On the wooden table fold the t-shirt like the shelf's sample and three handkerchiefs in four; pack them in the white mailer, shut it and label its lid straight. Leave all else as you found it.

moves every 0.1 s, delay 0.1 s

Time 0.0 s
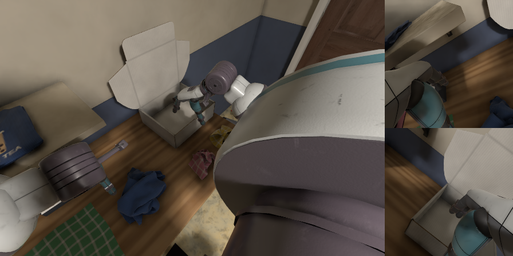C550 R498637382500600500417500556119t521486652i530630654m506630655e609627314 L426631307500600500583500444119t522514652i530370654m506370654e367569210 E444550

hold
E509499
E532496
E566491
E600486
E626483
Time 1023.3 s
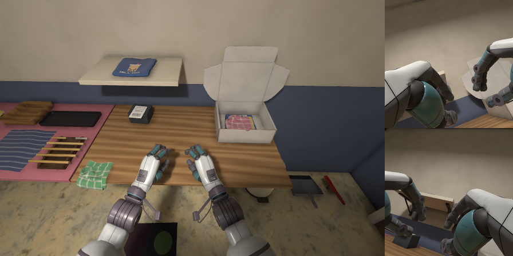C543 R499646361453542577498412547023t522536653i530580654m505580655e571661205 L476645361539545581498588452023t522463653i530420655m506420655e412656199 E500543

B500542501
B500542501
B500543501
B500543501
B500542501
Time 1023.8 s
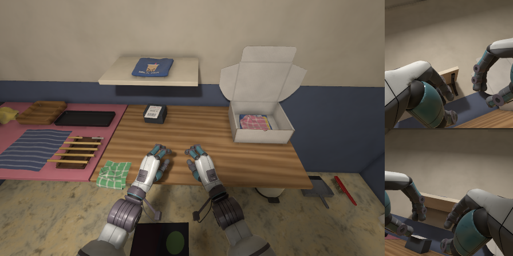C543 R499646361453542577498412547023t522536653i530580654m505580655e571661205 L476645361539545581498588452023t522463653i530420655m506420655e412656199 E500543

B500541501
B500541501
B500540501
B500540501
B500539501
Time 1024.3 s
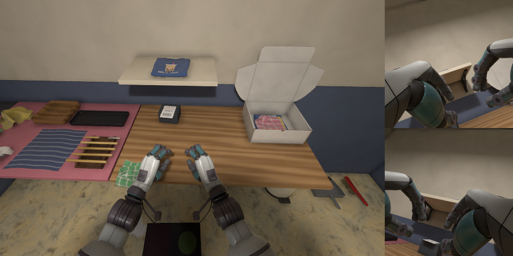C543 R499646361453542577498412547023t522536653i530580654m505580655e571661205 L476645361539545581498588452023t522463653i530420655m506420655e412656199 E500543

B500538501
B500537501
B501536500
B501534500
L500500500 B500533501
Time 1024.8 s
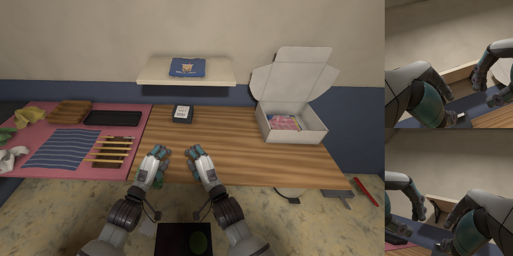C543 R499645361453542577498412547023t522536653i530580654m505580655e573661205 L476645361539545581498588452023t522463653i530420655m506420655e414656199 E500543

B500532501
B500530501
B500528500
B500527501
B500526501
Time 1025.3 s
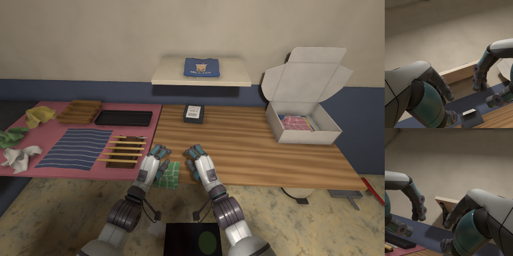C543 R499646361453543577498412547023t522536653i530580654m505580655e572661205 L476645361539545581498588452023t522463653i530420655m506420655e413656199 E500543

B500524501
B500522500
B500520500
B500518500
B500516500
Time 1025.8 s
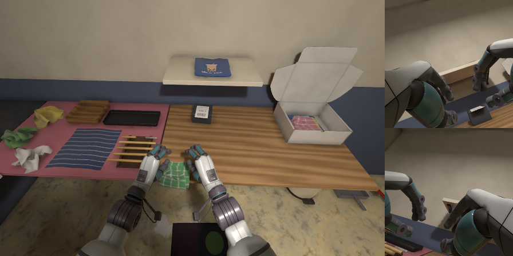C543 R499646361453543577498412547023t522536653i530580654m505580655e573661205 L476645361539545581498588452023t522463653i530420655m506420655e413656199 E500543

B500514500
B500512501
B500509501
B500507500
B500505500
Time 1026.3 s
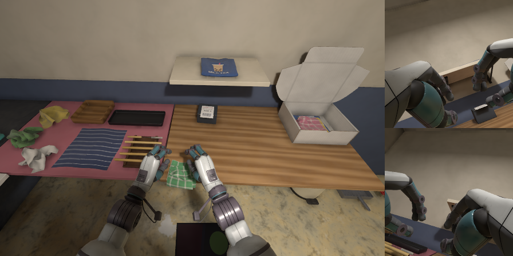C543 R499646361453543577498412547023t522536653i530580654m505580655e574661205 L476645361539545581498588452023t522463653i530420655m506420655e414656199 E500543

B500504500
hold
hold
hold
R501501499t500499500i500501500m500501499 L501501499
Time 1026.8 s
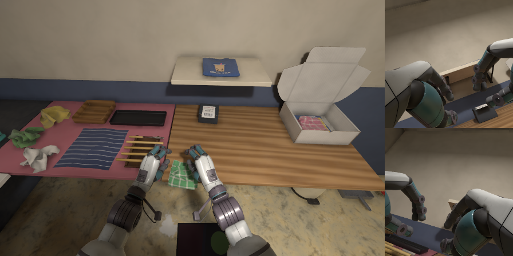C543 R499646361453543577498412547023t522536653i530580654m505580655e574661205 L476645361539545581498588452023t522463653i530420655m506420655e414656199 E500543

R500504494502500500500t500495500i500504500m500504499 L501504495502500500500t500504500i500497500m500497500
R500509488505500500500t500492500i500508500m500508500 L502509489505500500500t500507500i500493500m500493500
R501514481508500500500t500489500i500510500m500510500 L504515482508501500500t500510500i500490500m500490500
R502517476510500500500t500489500i500511500m500511500 L506518477510501500500t500511500i500489500m500489500
R502521474511500500500t500488500i500511500m500511500 L507522475511501500500t500512500i500489500m500489500
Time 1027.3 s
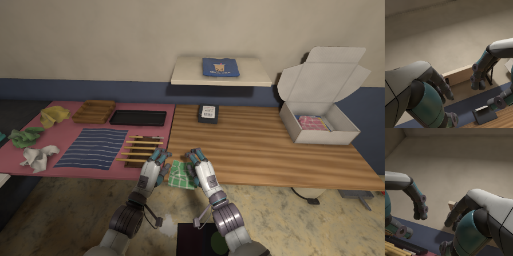C543 R500649355453536580498408540040t521528653i530588654m505589654e572660197 L477650355539538584497592460038t521471653i530413655m506413655e417656192 E500543

R502522475511500501500t500489500i500511500m500511500 L506522476511501500500t500512500i500489500m500489500
R502524478510500501500 L505524478510501500500t500509500i500491500m500491500
R502526480509500500500 L504527480509500500500
R502528481509500499500 L504528482509500500500
R503528481509500500500 L504528482509500500500
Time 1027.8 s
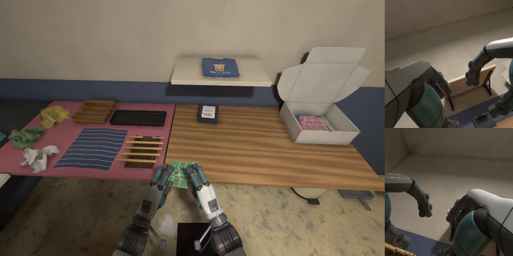C543 R501661343453521586498403522065t521515653i530601654m505601654e568658188 L480661344540522589497597477065t521484653i530399655m506399655e423655185 E500543

R503528482509500500500 L503528482509501500500
R503528484508500500500e502501503 L502529484508501500500
R502529490507500500500e508502511 L502529490507500499500
R502530497505500500500 L502530497505500499500e497504517
R501528505504500500500 L501528505503500500500e493505524
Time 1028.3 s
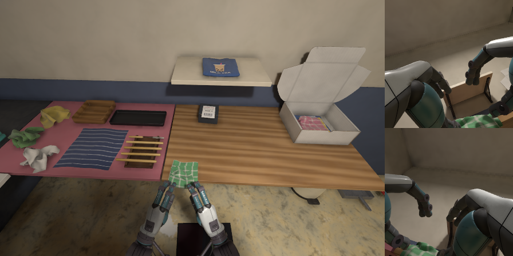C543 R502675335453508588498400508065t521515653i530601654m505601654e568659191 L481675336540507591499600492066t521485653i530399655m506399655e426657188 E500543

R500526511502500499500 L499526511502500501500
R499517515501499499500 L500518514
R500509514 L501509514
R501503509 L501503509
hold
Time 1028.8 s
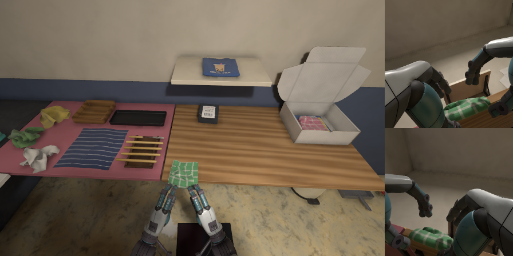C543 R502685341453505588498400504065t521515653i530601654m505601654e566661200 L481685341540505592498600496066t521485653i530399655m506399655e426659197 E500543

L499500500
hold
hold
hold
L500500501
